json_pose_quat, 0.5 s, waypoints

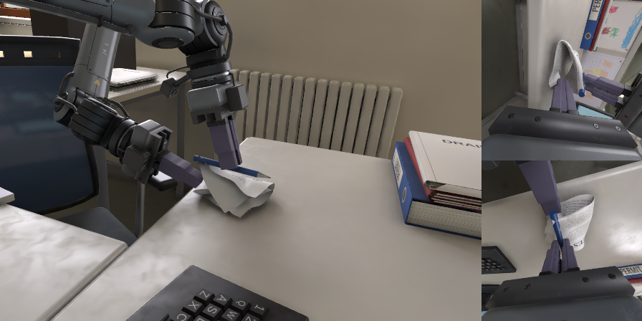R 499 -15 77, 30 -5 -95, 17 99 0, 9. L 439 -8 32, 93 -12 -34, 33 -5 94, 0. Base. Camera 599 -557 291, -14 92 -36, 98 18 7
{"right": {"position": [0.499, -0.015, 0.077], "rotation": [0.153, 0.082, 0.985, -0.014], "gripper": 0.009}, "left": {"position": [0.439, -0.008, 0.032], "rotation": [0.432, 0.615, 0.538, 0.381], "gripper": 0.000}, "base": [0.000, 0.000, 0.000]}

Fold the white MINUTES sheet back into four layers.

{"right": {"gripper": 0.006}, "left": {"position": [0.442, -0.010, 0.013], "rotation": [0.432, 0.616, 0.538, 0.380]}, "base": [0.000, 0.000, -0.001]}
